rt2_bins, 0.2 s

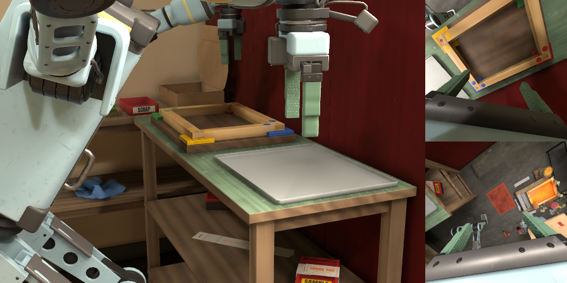R 436 -419 258, 0 0 -100, 0 -100 0, 110. L 426 567 238, 1 0 -100, 41 91 0, 110. Base. Camera 271 -1186 428, 5 97 -25, 100 -6 -2

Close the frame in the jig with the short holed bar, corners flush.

1 128 128 128 128 128 128 0 128 128 128 128 128 128 1 128 128 128
